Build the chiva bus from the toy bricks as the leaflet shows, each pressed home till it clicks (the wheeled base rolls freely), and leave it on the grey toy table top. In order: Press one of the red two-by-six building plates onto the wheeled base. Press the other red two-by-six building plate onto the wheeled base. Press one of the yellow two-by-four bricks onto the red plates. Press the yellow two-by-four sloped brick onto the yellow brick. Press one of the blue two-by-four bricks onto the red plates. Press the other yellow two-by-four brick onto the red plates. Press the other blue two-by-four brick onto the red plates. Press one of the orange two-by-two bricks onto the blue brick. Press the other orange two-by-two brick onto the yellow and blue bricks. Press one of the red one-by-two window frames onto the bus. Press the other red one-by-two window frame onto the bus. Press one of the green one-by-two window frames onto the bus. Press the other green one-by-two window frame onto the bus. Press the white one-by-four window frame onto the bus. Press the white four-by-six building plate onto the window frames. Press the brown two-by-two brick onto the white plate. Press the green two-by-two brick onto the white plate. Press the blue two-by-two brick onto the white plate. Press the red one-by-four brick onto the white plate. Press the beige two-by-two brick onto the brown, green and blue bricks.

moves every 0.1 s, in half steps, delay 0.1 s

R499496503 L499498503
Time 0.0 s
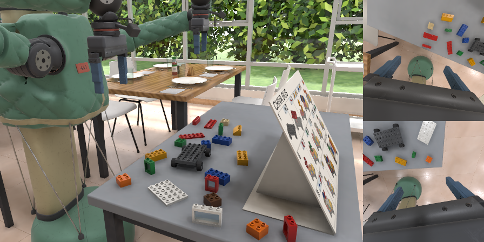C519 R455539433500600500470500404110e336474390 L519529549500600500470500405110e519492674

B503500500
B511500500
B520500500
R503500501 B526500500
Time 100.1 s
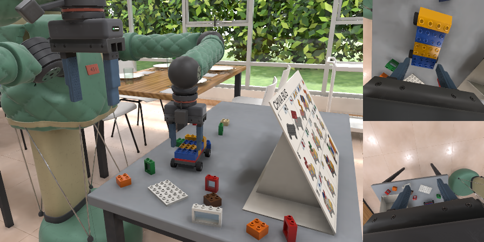C519 R464532368500600500408500540067e345519377 L502585441500600500594500467067e529520565

R492578576500522500500 L559472559
R494576575500522500500 L563474564
R491578574500522500500 L568474568
R491580574502522499500 L572476573
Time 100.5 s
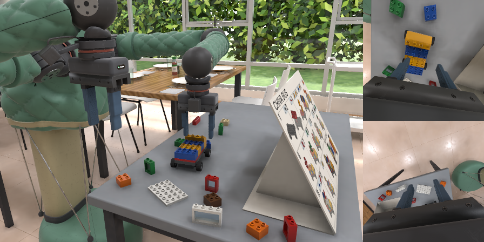C519 R462548382500600499415501553050e340525378 L513580452500600500594499467067e534518577

R492582576502524499500 L576476578
R491580574500524500500 L575476576
R491580574500524500500 L578476577
R491576574502522499500 L575478574e512494562
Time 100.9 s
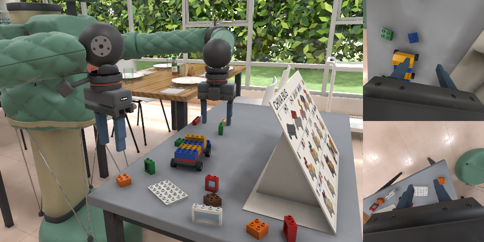C519 R461566397500600499426501567050e338527378 L529576467500600500594500467067e539516594

R491578574502522499500 L575478576e511494563
R491578574500522500500 L576478578e509496559
R492570565500520500500 L576478578e507500560
R496556554500516500500 L576478578e505496555
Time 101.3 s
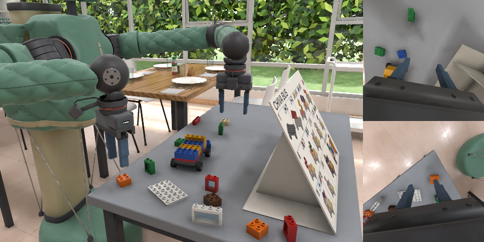C519 R459583412500600499437500578050e338528378 L545572482500600500594500467067e542514609

R496540539500512500500 L574480577
R495528528500508500500 L575478576
R497514517502506499500 L576476578
R499502507 L575476574
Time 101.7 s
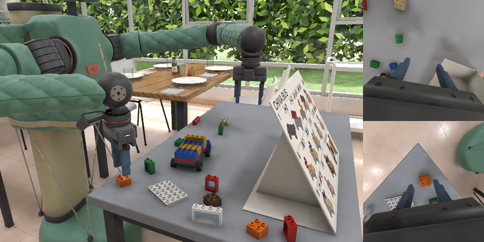C519 R459593421499600499445500583050e341528377 L561568498500600500594500467067e542512624

L576478578
L576478578
L575480576
L575478574
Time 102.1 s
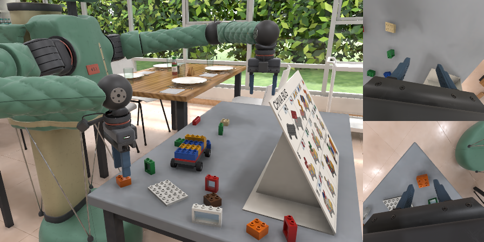C519 R459594422500600500446500584050e341528377 L577564513500600500594500467067e542512636

L565480567
L553484555
L540488541
L529490531
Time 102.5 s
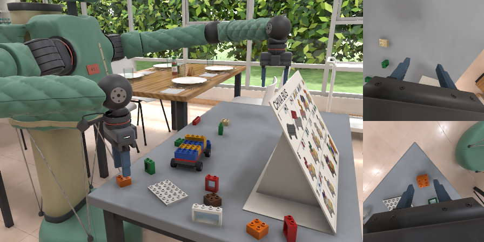C519 R459594422500600500446500584050e341528377 L591561527500600500594500467067e541511644

L514492518
hold
hold
hold
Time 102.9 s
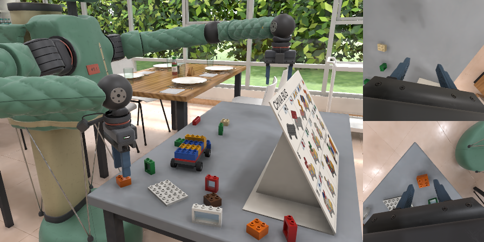C519 R459594422500600500446500584050e341528377 L595560531500600500594500467067e541511646

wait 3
R499502503
R499508503500498500500
R500516500
R500520500
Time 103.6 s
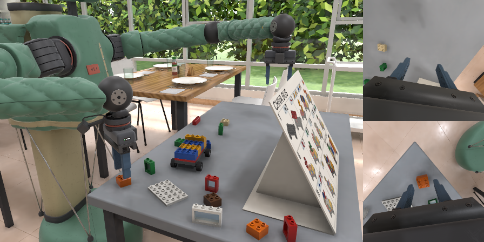C519 R459595422500600500445500584050e341528377 L595560531500600500594500467067e541511646

R499520503
R499518503
R499512503
R498506501
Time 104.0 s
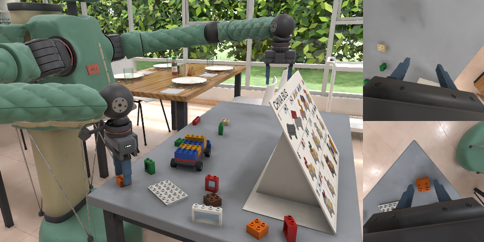C519 R459600421500600500445500584050e342528377 L595560530500600500594500467067e541511646

hold
hold
R499496503499500498470
hold
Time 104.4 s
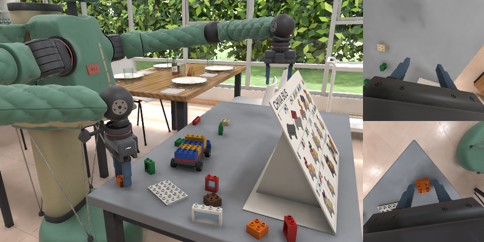C519 R459601421500600500445500584050e342528377 L595560530500600500594500467067e541511646

hold
hold
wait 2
R499486503
R502474504500502500500
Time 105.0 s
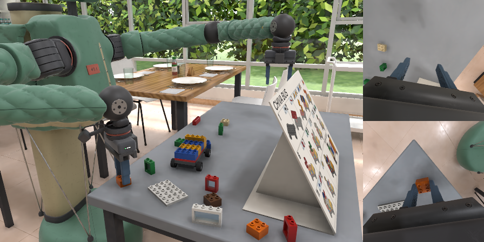C519 R459601421500600500445500584030e341528377 L595560530500600500594500467067e541511646

R513462510500512500500
R526458515500522500500
R539456520498528501500e564466491
R545454522500532500500e572462490
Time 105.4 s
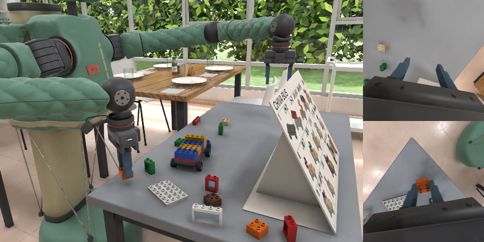C519 R462594423500600500452500588030e345527377 L595560531500600500594500467067e541511646

R551454526500536500500e579458491
R554460528500538500500e582458492
R562462531500538500500
R562470531500536500500
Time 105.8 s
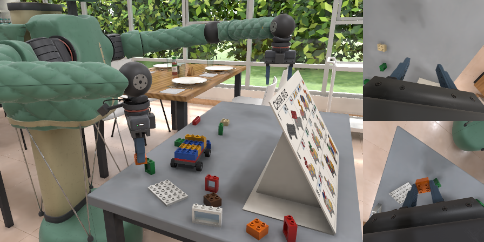C519 R472586427500600500475500597030e358519375 L595560530500600500594500467067e541511646

R567476533499538498500
R567484533499538498500
R570490534500538500500
R567496533500538500500e597464511
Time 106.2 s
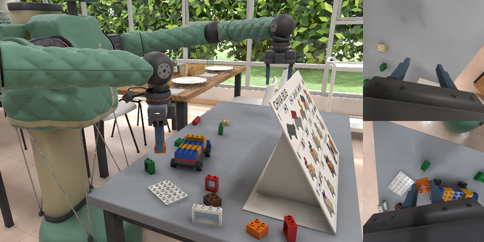C519 R486581434500600499502501600030e375511375 L595560530500600500594500467067e541511646

R559498529499534498500
R547498523499528498500
R534500518502520499500
R524500514500514500500
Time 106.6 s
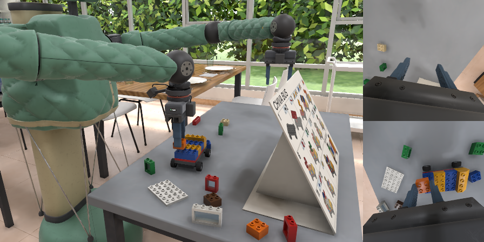C519 R499582439500600499526501596030e391506377 L595560530500600500594500467067e541511646

R512500508499508498500
hold
hold
hold
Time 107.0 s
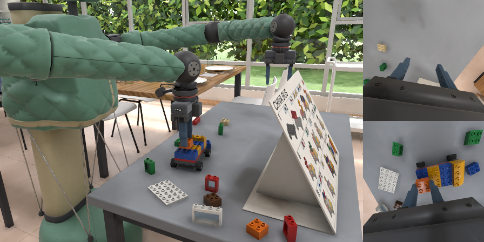C519 R502582441500600500533500594030e395505378 L595560530500600500594500467067e541511646

hold
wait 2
R497500503
R497504503
R497508503
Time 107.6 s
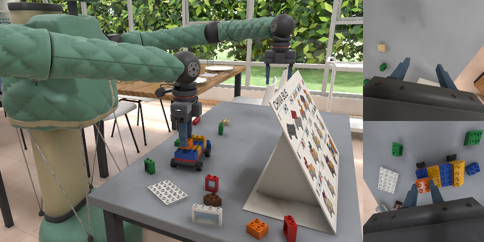C519 R502583441500600500533500594030e395505378 L595560531500600500594500467067e541511646

R499508503
R499506503
R499504503
R501500502
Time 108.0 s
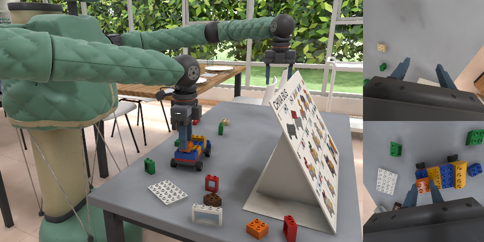C519 R502585441500600500533500594030e395506378 L595560530500600500594500467067e541511646

R501500502
R501506502
R498510501
R498514501
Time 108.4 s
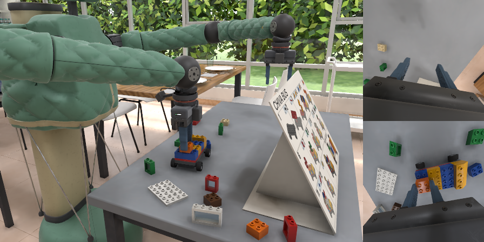C519 R502586441500600500533500594030e396506378 L595560531500600500594500467067e541511646

R498514501
hold
hold
R498510501
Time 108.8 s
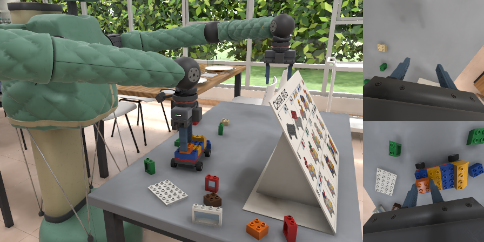C519 R502586441500600500533500594030e396506378 L595560531500600500594500467067e541511646

R498506501
R499504503
R499500503
hold
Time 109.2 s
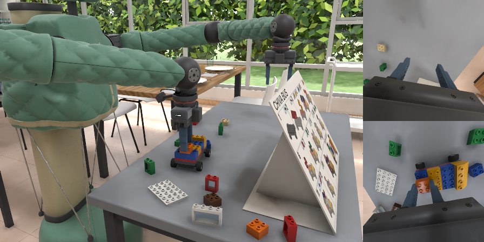C519 R502586441500600500533500594030e396506378 L595560530500600500594500467067e541511645

hold
hold
hold
R499500503500500500512
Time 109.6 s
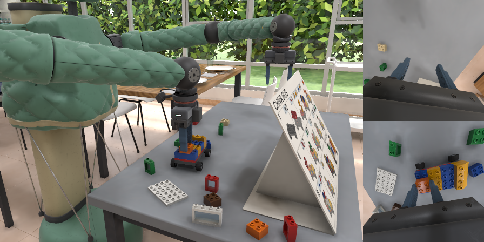C519 R502586441500600500533500594030e396506378 L595560530500600500594500467067e541511646

hold
hold
hold
hold
hold
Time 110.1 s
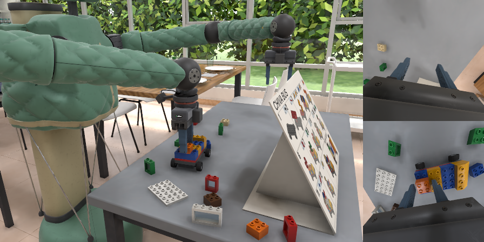C519 R502587441500600500533500594042e396507378 L595560530500600500594500467067e541511646

hold
R498488501
R498480501
R499468503e508486503
R498462501500502500508
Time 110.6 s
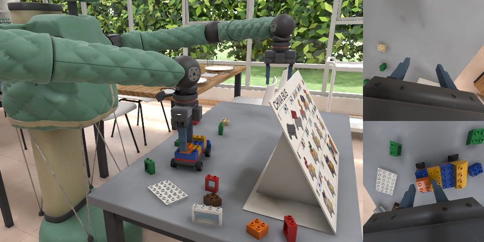C519 R502585441500600500533500594042e395506377 L595560530500600500594500467067e541511646

R499466487500510500500
R497482473502522499500
R496490462503530497500
R496494456503532497500
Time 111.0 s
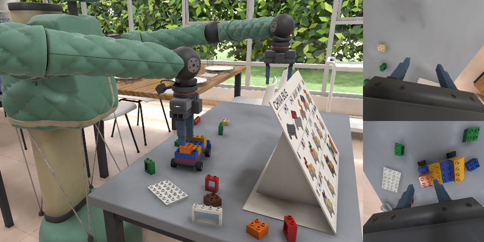C519 R502579438500600500540500592050e392505377 L595560531500600500594500467067e541511646

R497494453503534497500
R500496452505538496500
R502498451505538496500e481506497
R502500451505538498500 Le502504486
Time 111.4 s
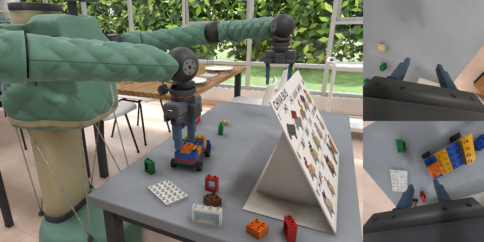C519 R502579429504600503561496579050e385508376 L595560530500600500594500467067e541511646

R505500452504538498500
R507500451504538498500
R508502448505538498500
R510502449505538498500
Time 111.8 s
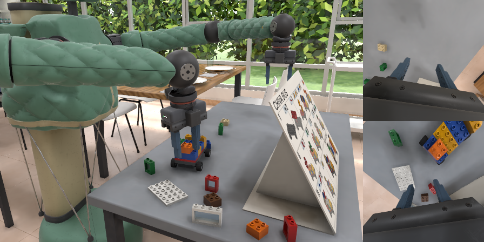C519 R503580418506600505580492559050e380509375 L595560531500600500594500467067e541510646

R512502453505536498500
R515502454505538498500
R517502455505538498500
R519504454506538499500
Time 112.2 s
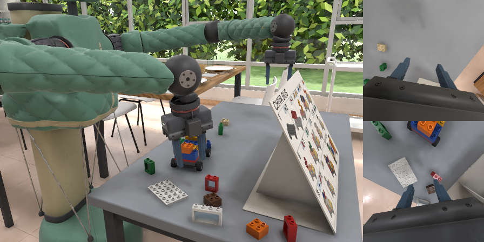C519 R506581407509599508593488536050e378511375 L595560530500600500594500467067e541510646

R521504453506538499500
R524506454508538499500e525496502
R525504458508538499500
R528504459508538499500
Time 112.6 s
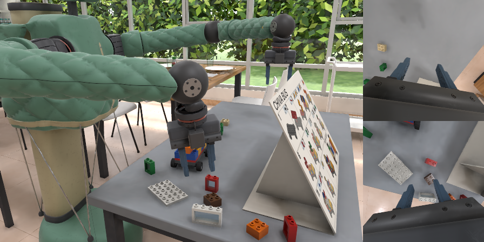C519 R510583398512599510599487508050e379512375 L595560530500600500594500467067e541510646

R529504461506536499500
R530504460506536499500
R534502463509538500500
R532504464509538500500
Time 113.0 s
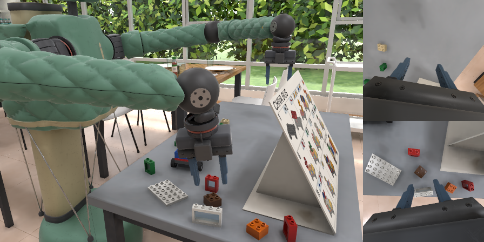C519 R517584389515598512597487481050e382512375 L595560530500600500594500467067e541510646

R535504465509536500500
R536504467509536500500e549494507
R536506468509536500500
R537508470509536500500
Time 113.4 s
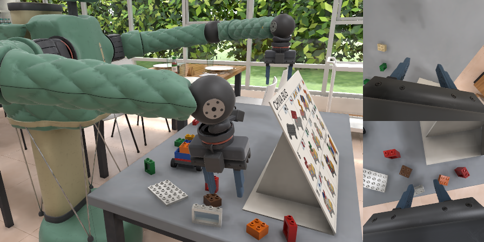C519 R524586381518597515589490455050e388511376 L595560530500600500594500467067e541510646

R538512472512536501500
R535516476510536502500
R533514481509532500500
R526514484507526501500
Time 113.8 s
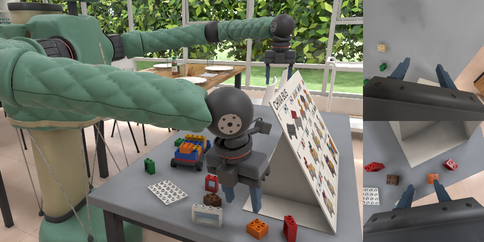C519 R532589375521596517574496433050e396512377 L595560530500600500594500467067e541510646

R518508487505520502500
R512506492504514500500
R505502498502508499500
R500498500
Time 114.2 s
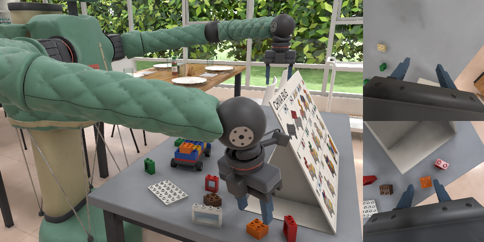C519 R537592371523596518563500422050e400513378 L595560530500600500594500467067e541510646

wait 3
R499496503
hold
hold
R501496502
R503498501500498500500
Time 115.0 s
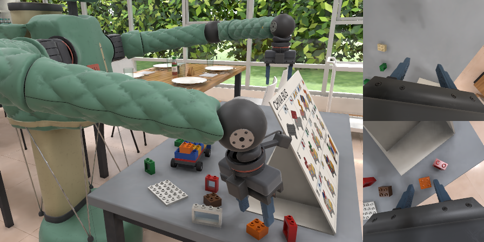C519 R537593371523596518562500422050e400513378 L595560530500600500594500467067e541510646

R503502501
R502506499
R500512500
R499518503
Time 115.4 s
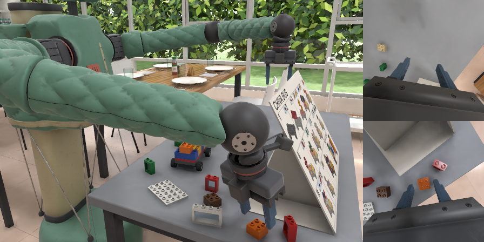C519 R538594371523596518563500422050e401513378 L595560530500600500594500467067e541510646

R499522503
R499520503
R499510503
R499504503e527502506
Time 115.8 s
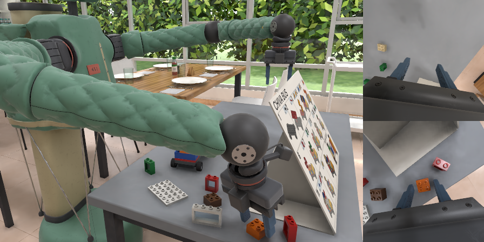C519 R538599371523596519563500422050e402515378 L595560530500600500594500467067e541510646

hold
R499496503500500500470
hold
hold
